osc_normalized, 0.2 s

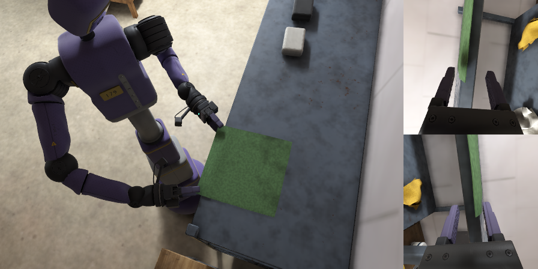R 430 77 1389, 34 93 -9, 7 7 99, 36. L 275 233 1388, 97 21 -9, -7 -7 -99, 48. Camera 644 88 2189, -42 10 -90, 43 90 -11

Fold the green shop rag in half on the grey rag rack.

[0.002, 0.005, 0.050, -0.004, 0.001, -0.001, 0.64, 0.005, 0.003, 0.046, -0.003, 0.005, 0.000, 0.65]
